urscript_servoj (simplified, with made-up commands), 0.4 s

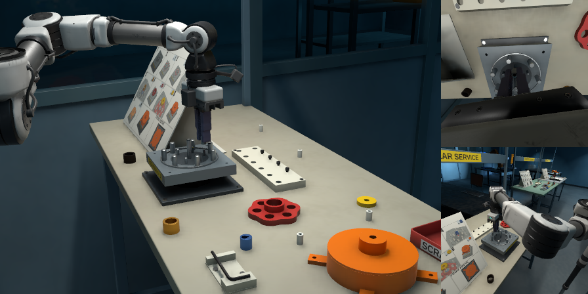R joints -74 104 87 113 -104 -87 -48, 669 127 113, 0 1 -100, 16 -99 0, 11. Torso joints 622. Base. Camera 266 -966 490, 36 87 -33, 92 -39 -3
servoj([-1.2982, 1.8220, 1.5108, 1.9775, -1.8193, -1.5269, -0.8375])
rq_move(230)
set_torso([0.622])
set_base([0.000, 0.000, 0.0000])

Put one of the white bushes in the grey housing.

servoj([-1.2973, 1.8128, 1.5211, 1.9837, -1.8051, -1.5195, -0.8422])
rq_move(240)
set_base([0.000, 0.000, 0.0001])
